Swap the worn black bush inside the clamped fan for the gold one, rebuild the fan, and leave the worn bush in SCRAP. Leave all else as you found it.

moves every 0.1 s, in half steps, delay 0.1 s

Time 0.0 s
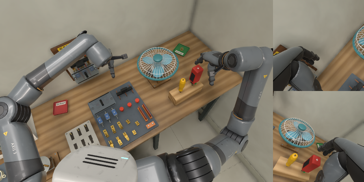C560 R560656362501600500474500596096t517487622i529606624m506607625r482607621e581682296 L452665382500600500527500404096t517513622i529394623m506393625r482393621e388617302

hold
R500494500 L500494500
R500482500e500484500 L500484500e500484500
R500468500e500468498 L500468500e500466500
R500456498e500458500 L500454498e500456500
R500448498e502452506 L500448498e500456500
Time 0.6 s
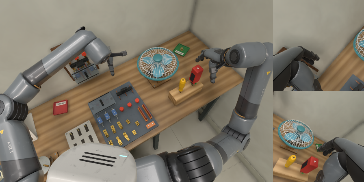C560 R560651362501600500474500596096t517487622i529606624m506607625r482607621e581678296 L452659382500600500527500404096t517513622i529394623m506393625r482393621e388613302

R500452500e502454504 L500452500e500456500
R500460500e500460500 L500460500e500460500
R500460500e500462500 L500462500e500460500
R500460500e500462500 L500462500e500460500
R500462498e500462498 L498460500e500462500
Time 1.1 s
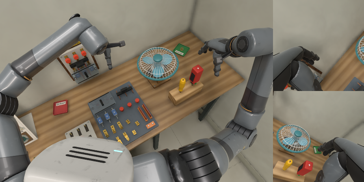C560 R560638362501600500474500596096t517487622i529606624m506607625r482607621e581665297 L452647382500600500527500404096t517513622i529394623m506393625r482393621e389601302

R498466498e500464496 L498464498e498464500
R498476500e497472492 L500476498e498468500
R500490500 L500490500
hold
hold
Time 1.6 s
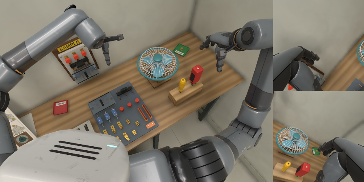C560 R560632362501600500474500596096t517487622i529606624m506607625r482607621e581657296 L452640382500600500527500404096t517513622i529394623m506393625r482393621e388593302

hold
hold
B499500499
B494500495
B485500487
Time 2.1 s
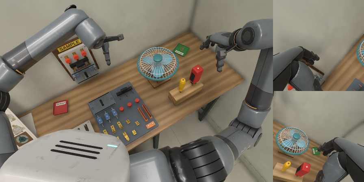C560 R560632361501600500474500596096t517487622i529606623m506607625r482607621e581658296 L452640382500600500526500404096t517513622i529394623m506393625r482393621e388593302

B475501478
B466501469
R507496487 L507494489 B458502463
L506496494 B450502457
B444503452
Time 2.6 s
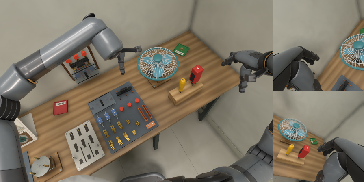C560 R578632335501600500484500599096t517487622i529606623m506607625r482607621e590657272 L473641367500600500516500401096t517513622i529394623m506393625r482393621e398593296

R500498496 B439503449
B435503446
B434503445
B433504443
R498498500 L498500500 B433504442
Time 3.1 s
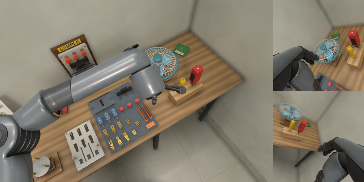C560 R603632278500600500505500600096t517487622i529606623m506607625r482607621e601658215 L506640331500600500495500400096t517513622i529394623m506393625r482393621e419593277

B437503447
B441503452
B445503454
B451502458
B459502467
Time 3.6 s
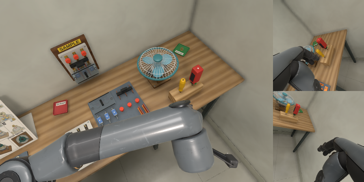C560 R615632219500600500525500597096t517487622i529606623m506607625r482607621e601658156 L531640290500600500475500403096t517513622i529394623m506393625r482393621e435593255

R498502506 L498502506 B467501474
B477501481
B487501490
R499500512 L497504510 B496501494
B506501490
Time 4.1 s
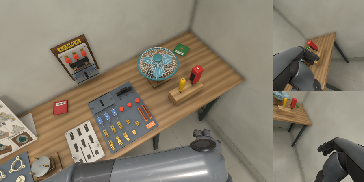C560 R616631195500600500532500595096t517487622i529606623m506607625r482607621e596658130 L538640273500600500468500405096t517513622i529394623m506393625r482393621e440593243

B517500478
R502502502 L504502502 B527500461
R506504500 L508504501 B535499448
L510504501 B542498439
B549497431
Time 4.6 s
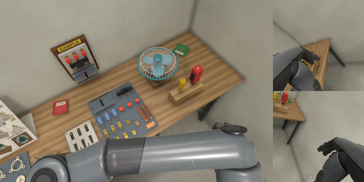C560 R626631193501600500542500591096t517487622i529606623m506607625r482607621e599658130 L557640278500600500458500409096t517513622i529394623m506393625r482393621e453593256

R502500500 L504500500 B555496425
B557495422
R504502500 B558495422
B559495423
B557495427
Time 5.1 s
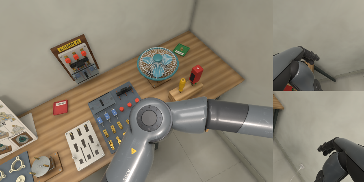C560 R650632176500600499566500575096t517487622i529606623m506607625r482607621e606658123 L608640278500600500434500425096t517513622i529394623m506393625r482393621e501593285

B553495432
B547496441
R496498498 B540497452
L494496498 B532498463
R494496500 L492496501 B522498474
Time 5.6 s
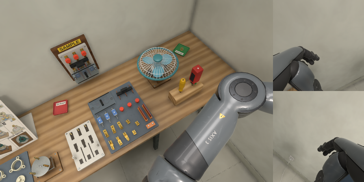C560 R667632158500600499582500558096t517487622i529606623m506607625r482607621e611658117 L650641267500600500418500442096t517513622i529394623m506393625r482393621e550593299

B513498485
R494496502 L492498501 B505499497
B502499505
R496498500 B503499512
B506499518
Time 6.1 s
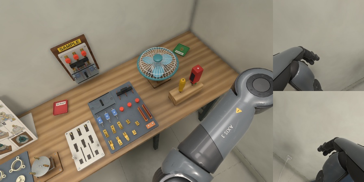C560 R670631157500600500583500555096t517487622i529606623m506607625r482607621e614657117 L655640266500600500417500445096t517513622i529394623m506393625r482393621e560593302

L504502504 B508499526
R504502504 L502502506 B511499534
R500500504 B513499541
R498498504 B515499548
B517500556
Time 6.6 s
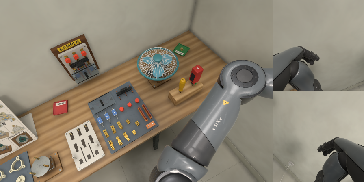C560 R678632177500600500577500564096t517487622i529606623m506607625r482607621e624658129 L651640284500600500423500436096t517513622i529394623m506393625r482393621e553593308

B519500562
R500500504 B520500568
L500500504 B521501573
B523501579
L496498502 B525501583
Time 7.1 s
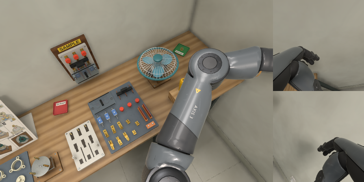C560 R686632224500600500558500581096t517487622i529606623m506607625r482607621e648657166 L634640321500600500442500419096t517513622i529394623m506393625r482393621e531593320

L496500502 B526502586
B527502590
R498500502 B528502591
B528503591
B528503594
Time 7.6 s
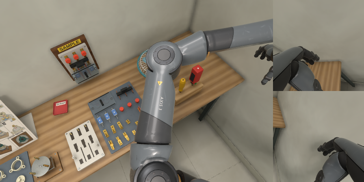C560 R682632276500600500535500594096t517487622i529606623m506607625r482607621e660657204 L605640355500600500466500406096t517513622i529394623m506393625r482393621e509593326

R496498500 B529503593
B529503589
B528503589
B527503587
B527503583
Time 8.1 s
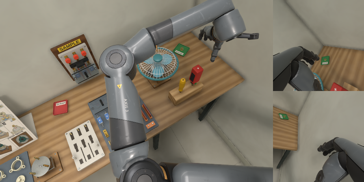C560 R658632333500600500502500600096t517487622i529606623m506607625r482607621e660657259 L560641383500600500498500400096t517513622i529394623m506393625r482393621e479593325

B526503579
B525503576
B523503571
B522503565
R502498496 B520503559
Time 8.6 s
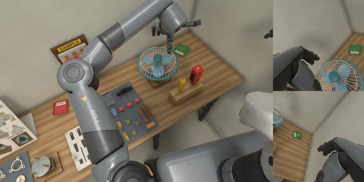C560 R622632375501600500473500596096t517487622i529606623m506607625r482607621e645657306 L513641395500600500527500404096t517513622i529394623m506393625r482393621e452593315

L502498498 B519502553
B517502546
R504500498 B515502542
B513502537
L502500498 B510502530
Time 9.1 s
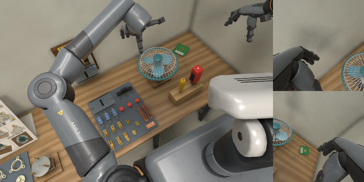C560 R592632397501600500455500589096t517487622i529606623m506607625r482607621e627657335 L482640395500600500545500411096t517513622i529394623m506393625r482393621e436593305

B508502524
L504498498 B506502518
R506500498 L506498500 B504502512
hold
hold
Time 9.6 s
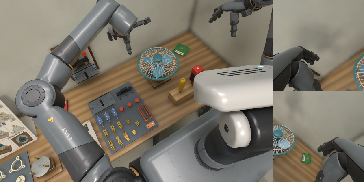C560 R580632403501600500449500586096t517487622i529606623m506607625r482607621e618657345 L471641394500600500551500414096t517513622i529394623m506393625r482393621e431593300

L500498498
R500498498
hold
hold
hold
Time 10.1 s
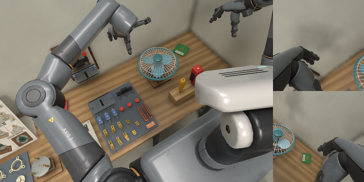C560 R581632403501600500449500586096t517487622i529606623m506607625r482607621e618658345 L471640394500600500551500414096t517513622i529394623m506393625r482393621e431593300

hold
hold
L502500500 B500500500
L508504499502500494500
L522508496503498482500
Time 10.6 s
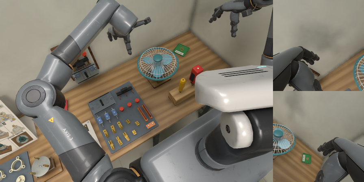C560 R580632403501600500449500586096t517487622i529606623m506607625r482607621e618657345 L471640394501600500552500414096t517513622i529394623m506393625r482393621e431593300

L542512495504498468500
L560512491504496454500e483526491
L573508488505492439500e479534488
L583496484504488425500e472544480
L587478481501482412500e472550478
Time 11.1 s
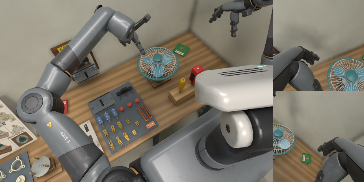C560 R580632403500600500449500586096t517487622i529606623m506607625r482607621e618657345 L488643392542591505552481417096t517513622i529394623m506393625r482393621e427600298

L585454477496476398500e470562472
L570428477489468384500e467568462
L545404481482464375500e469572456
L509384483476460365500e470576448
L465376489467456358500e473576442
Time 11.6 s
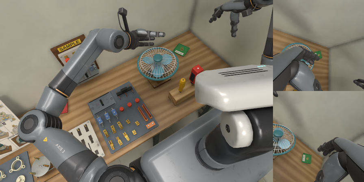C560 R580632403500600500449500586096t517487622i529606623m506607625r482607621e618657345 L508621387596512523525429434096t517513622i529394623m506393625r482393621e419616290

L417380494459454351500e479580435
L371400498452456347500e482580425
L335432497450458343500e488574419
L309474493448460342500
L296518483448460342500
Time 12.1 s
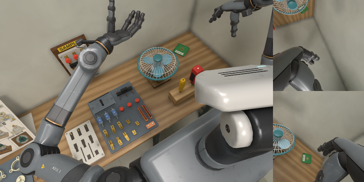C560 R580632403500600500449500586096t517487622i529606623m506607625r482607621e618657345 L473593388521433572434436460096t517513622i529394623m506393625r482393621e413635271

L297556471452458343500
L308588454456456347500
L333612439461456357500
L358628423463452362500
L391634410464450372500e514516419
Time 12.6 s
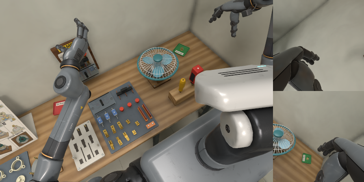C560 R580632403500600500449500586096t517487622i529606623m506607625r482607621e618657345 L420617376435512576430532436096t517513622i529394623m506393625r482393621e414647246

L426632401467448386500e514508425
L454628397468448398500e515500431
L476616396469448410500e513494437
L494600398470452424500e514492445
L507586405471456436500e512490453
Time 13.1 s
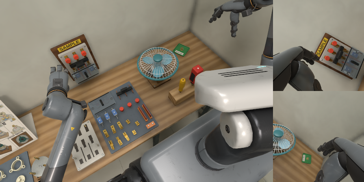C560 R580632403500600500449500586096t517487622i529606623m506607625r482607621e618658345 L405653347461586533511540409096t517513622i529394623m506393625r482393621e418649225

L515572413472460446500e511488461
L518556424475464456500e508486469
L517542438477472468500e504486476
L514530453482480477500e503490484
L512520467487486485500e503494490
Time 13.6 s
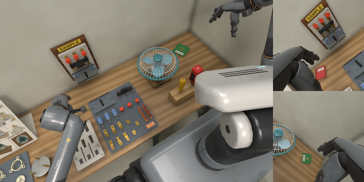C560 R580632403501600500449500586096t517487622i529606623m506607625r482607621e618657345 L411670325495600504551506414096t517513622i529394623m506393625r482393621e421646215

L507508483493492492500e502496496
L502502496e498496500
hold
hold
hold
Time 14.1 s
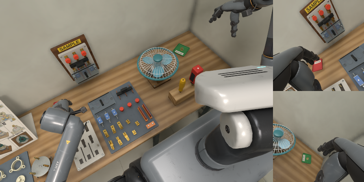C560 R580632403501600500449500586096t517487622i529606623m506607625r482607621e618658346 L412672322500600500556500417096t517513622i529394623m506393625r482393621e421645213

hold
R496500498500498500500
R490498499502492500500
R480496498504484500500e502496500
R472496496506478500500e506492500
R463494493508472499500e506492502
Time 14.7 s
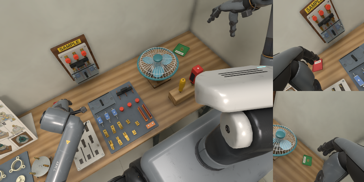C560 R578631403501600502443499582096t517487622i529606623m506607625r482607621e618657346 L412672322500600500556500417096t517513622i529394623m506393625r482393621e421645213

R455492489510468501500e504492504
R445490486510462503500e502490506
R438490481510456505500e502490506
R432490475513450507500e504488506
R427490469511448509500e506486506
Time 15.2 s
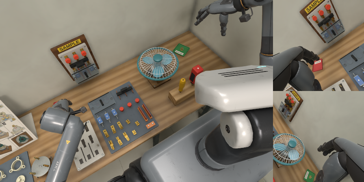C560 R564629400497599511419492558096t517487622i529606623m506607625r482607621e619654347 L412672322500600500556500417096t517513622i529394623m506393625r482393621e421645213

R425486462511446511500e506484506
R424484456509444517500e506484506
R424482448508442521500e506482506
R425478444506444526500e508480505
R429472441502446530500e508478505
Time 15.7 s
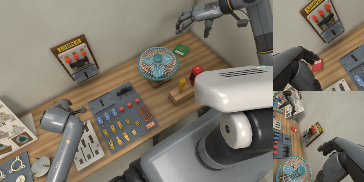C560 R543625389478597514403477509096t517487622i529606623m506607625r482607621e621649349 L412672322500600500556500417096t517513622i529394623m506393625r482393621e421645213

R433468443497450534500e510480503
R438462449493456539500e510478503
R444458456487464543500e510480501
R450456470483472543500e510478501
R453458488477482544500e508474503
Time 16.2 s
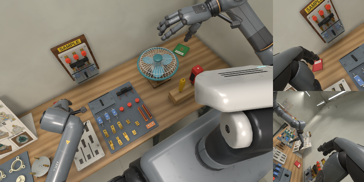C560 R524615374445584495421447470096t517487622i529606623m506607625r482607621e624643350 L412672322500600500556500417096t517513622i529394623m506393625r482393621e421645213

R454460507473494542500e510474501
R458470529471506538500e512474499
R464482551468516533500e514472497
R467496573468524525500e512470499
R472512586469532518500e508468501
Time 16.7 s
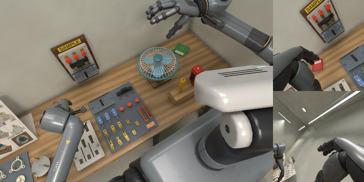C560 R511605378420555476447416485096t517487622i529606623m506607625r482607621e627634351 L412672322500600500556500417096t517513622i529394623m506393625r482393621e421645213

R479532598471540510500e510470497
R488554603472544498500e510466497
R496574605475548490500e510462497
R504586600481550481500e506472498
R503586586490546473500e500482502
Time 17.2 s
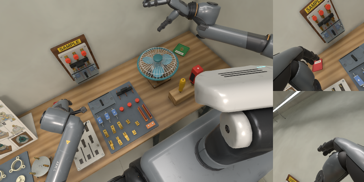C560 R506615405411546495455415526096t517487622i529606623m506607625r482607621e629625351 L412672322500600500556500417096t517513622i529394623m506393625r482393621e421645213

R494572559501538466500e493492511
R482552527509526461500e491508511
R474534500513514459500e483518515
R477526484513506457500e483520515
R488522479507500457500e485520513
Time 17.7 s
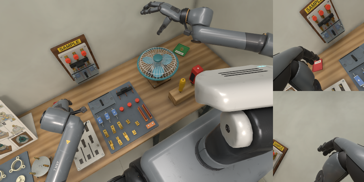C560 R504633419431570520441430541096t517487622i529606623m506607625r482607621e627624354 L412672322500600500556500417096t517513622i529394623m506393625r482393621e421645213

R502522480499500462500e485518511
R515522481493500464500e487516509
R523520482489502467500e490512507
R527518482488502469500e492516505
R529516482488500471500e492512505
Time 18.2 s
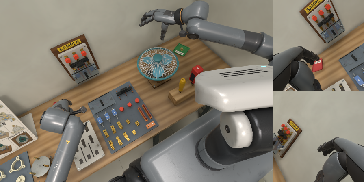C560 R506640413460590519421456542096t517487622i529606623m506607625r482607621e623629357 L412672322500600500556500417096t517513622i529394623m506393625r482393621e421645213

R531514480488500473500e490514505
R531510480490500475500e490512505
R531510480490498479500e492512503
R529508480490496481500e494508502
R527506480490496481500e496506502
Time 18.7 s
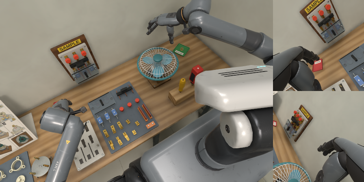C560 R515644407483598509413481545096t517487622i529606623m506607625r482607621e621633357 L412672322500600500556500417096t517513622i529394623m506393625r482393621e421645213

R523502482493496485500e494506502
R521502484493496486500e494506502
R517502487495496488500e496504502
R513502491495498492500e496504502
R510500493498498494500e496502502
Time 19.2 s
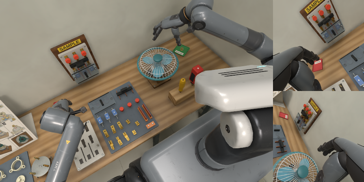C560 R522646402497600501409497542096t517487622i529606623m506607625r482607621e620634358 L412672322500600500556500417096t517513622i529394623m506393625r482393621e421645213

hold
R500500498500500498500
hold
hold
hold
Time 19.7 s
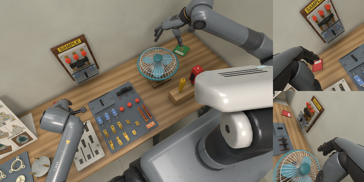C560 R523646401500600500409500542096t517487622i529606623m506607625r482607621e620634358 L412672322500600500556500417096t517513622i529394623m506393625r482393621e421645213

hold
Lr501510501
Lr504542495
Lr505563468
Lr504552449
Lr501524454
Lr500504476
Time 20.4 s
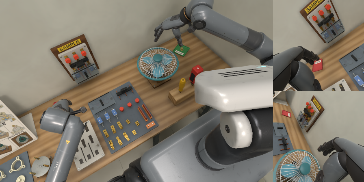C560 R523646401500600500409500542096t517487622i529606623m506607625r482607621e620634358 L412672322500600500556500417096t517513622i529394623m506393625r487456592e421645213

Lr500500492
hold
Rm500498500
Rm500481499r501490501
Rm500456486r504458495
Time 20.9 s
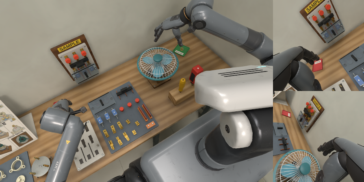C560 R523646401500600500409500542096t517487622i529606623m506605625r482607621e620634358 L412672322500600500556500417096t517513622i529394623m506393625r487460567e421645213

Ri500499500m500445464r505437468
Rm500458457r504448449
Rm500481469r501476454
hold
Rm500499494r500500492
